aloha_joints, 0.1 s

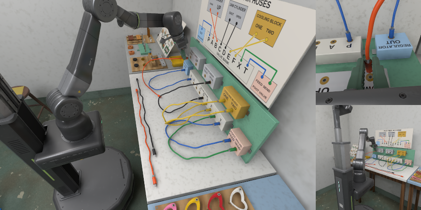R joints -24 44 56 -12 61 35, 728 180 994, 36 -5 -93, 13 99 0, 12. Torso joints 380. Base. Camera 278 -635 1439, 24 70 -68, 94 -33 0
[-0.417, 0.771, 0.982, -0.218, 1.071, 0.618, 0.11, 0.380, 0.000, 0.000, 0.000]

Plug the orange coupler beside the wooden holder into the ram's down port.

[-0.418, 0.771, 0.986, -0.222, 1.067, 0.621, 0.00, 0.380, 0.000, 0.000, 0.000]
